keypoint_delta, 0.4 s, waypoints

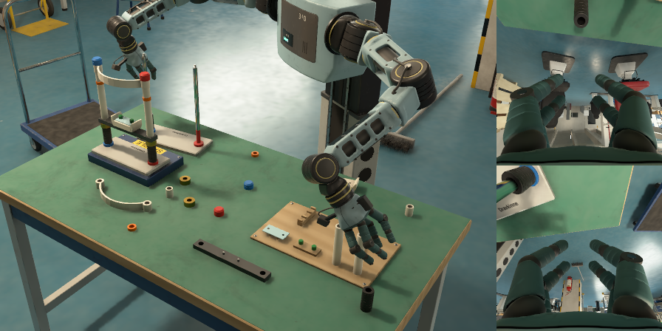R -366 878 2021, 28 92 27, -71 1 71, 29, tips 18 -23 131, 19 23 131, -19 23 131, -19 -22 131. L 288 857 1045, 60 73 -32, 46 0 89, 44, tips 19 30 131, 19 -30 131, -19 -30 131, -19 29 131. Base. Camera 1787, 0 52 85, 100 0 0

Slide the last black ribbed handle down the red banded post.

R500500500502500497496500503i500500500m500500500r500500500 L500582501503500504499500496t500500500i500499500m500500500r500501500 B500500500
